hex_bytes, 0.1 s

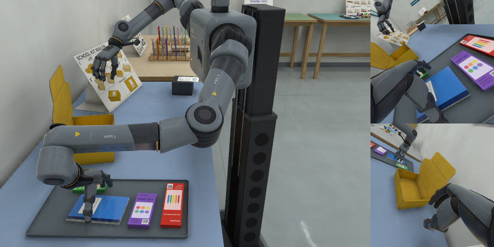R -334 415 1295, -9 98 -15, -54 -17 -83, 40, tips 17 19 124, 26 75 125, 6 75 125, -15 75 121. L -243 581 687, 9 100 2, -10 3 -99, 96, tips 17 25 116, 30 -118 116, 6 -120 117, -19 -120 114. Base. Camera 1470, 0 44 90, 100 0 0

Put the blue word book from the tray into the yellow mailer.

80080080080080080096D8008008008008008008008008008008008008107F88038008008000008017BE82380083F828800840822807840826800800800
